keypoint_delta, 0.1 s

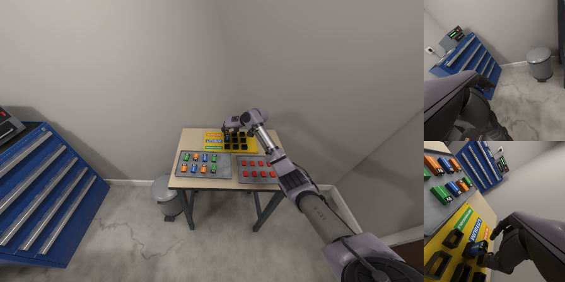R 97 564 649, -5 91 42, -98 -14 17, 19, tips 15 23 124, 23 70 125, 5 44 73, -11 40 65, -27 38 59. L -395 663 -90, 0 100 0, 66 0 -75, 96, tips 15 12 123, 26 -105 124, 5 -106 125, -16 -106 122, -40 -102 103. Base. Head -41 45. Camera 655, 0 70 71, 100 0 0

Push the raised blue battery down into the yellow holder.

R517496510500507481491507482t500500500i500499500m500500500r500500500l500500500 L500500500 B500500500
